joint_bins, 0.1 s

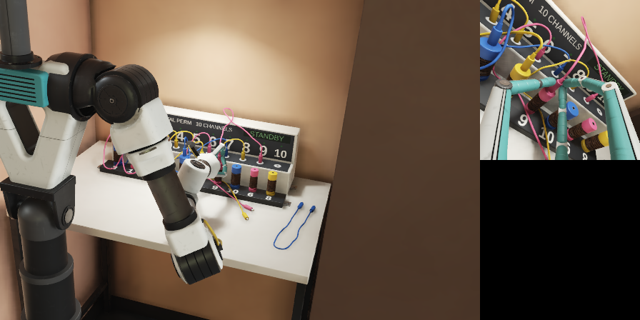R joints -5 27 -24 104 -44 -30 148, 640 -245 124, 97 -1 -23, 4 -98 20, 11, tips 0 -15 197, 9 8 197, -3 8 197. Torso joints 494. Base. Camera -886 -646 864, 88 19 -43, 25 -97 8

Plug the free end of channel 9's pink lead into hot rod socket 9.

127 129 128 130 129 127 128 17 128 128 128 128 128 128 128 128 128 128 128 128 128
